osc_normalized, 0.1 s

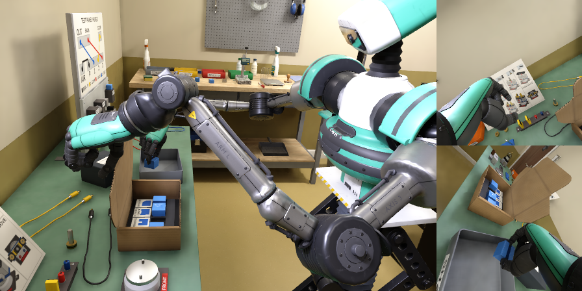R 568 -358 83, 22 1 -97, 42 90 10, 17, tips 15 24 124, 15 69 125, 7 44 67, -9 40 59, -21 40 54. L 650 157 307, 24 -21 -95, -96 6 -26, 17, tips 15 -25 124, 15 -69 125, 6 -44 74, -10 -40 66, -21 -39 60. Base. Camera 518 680 570, -16 -91 -38, -99 15 6

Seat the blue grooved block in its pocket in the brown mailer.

[-0.046, 0.090, 0.060, 0.014, -0.032, -0.103, 0.95, 0.000, 0.000, 0.000, 0.000, 0.000, 0.000, 0.000, 0.000, -0.009, 0.000, 0.000, 0.000, -0.001, 0.001, -0.006, 0.000, 0.000, 0.000, 0.000, 0.000, 0.000, 0.65, 0.000, 0.000, 0.000, 0.000, 0.000, 0.000, 0.000, 0.000, 0.000, 0.000, 0.000, 0.000, 0.000, 0.000, 0.000, 0.000, 0.000, 0.000]
